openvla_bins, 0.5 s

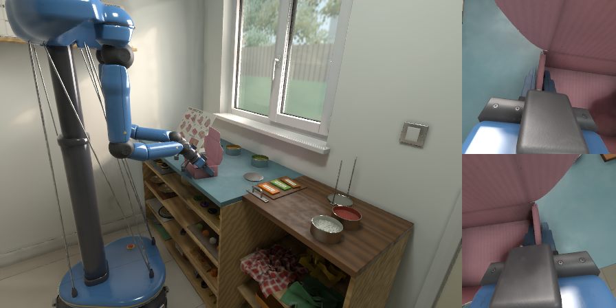R -114 104 1393, 61 62 50, 44 26 -86, 14. L -199 35 1574, 58 59 57, 41 40 -82, 16. Base. Camera 1416, 5 -94 -33

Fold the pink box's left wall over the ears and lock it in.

128 128 128 128 128 128 27 128 130 129 128 128 128 41 128 128 128
